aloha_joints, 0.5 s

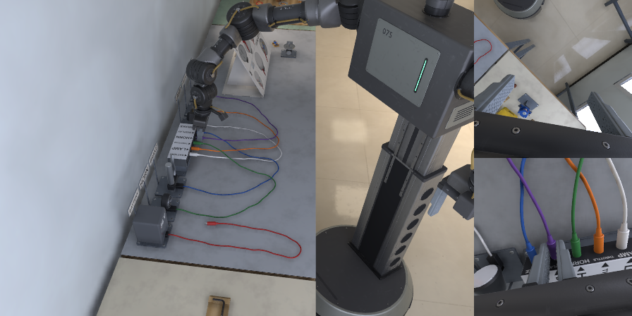R joints 67 51 -96 74 -59 -13 148, 526 -477 910, 10 -8 -99, 59 81 -1, 11. L joints -18 134 21 114 -68 36 136, 412 456 1332, 0 0 -100, 0 100 0, 110. Torso joints 920. Camera 993 659 1956, -35 -63 -69, -87 48 0
[-0.308, 2.335, 0.372, 1.991, -1.192, 0.630, 2.382, 1.00, 1.171, 0.891, -1.683, 1.291, -1.034, -0.230, 2.577, 0.10, 0.920]

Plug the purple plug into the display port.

[-0.317, 2.346, 0.378, 1.983, -1.190, 0.635, 2.385, 1.00, 1.194, 0.890, -1.723, 1.281, -0.997, -0.232, 2.584, 0.00, 0.919]
